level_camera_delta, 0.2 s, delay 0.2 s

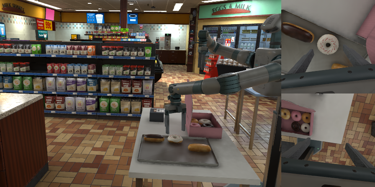R 495 215 1897, 0 100 0, 6 0 100, 128. L 228 550 1356, 4 100 -8, 89 0 45, 107. Base. Camera 630, 0 23 97, 100 -2 0

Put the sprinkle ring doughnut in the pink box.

R500500500 L499554500500501500500 B500500500
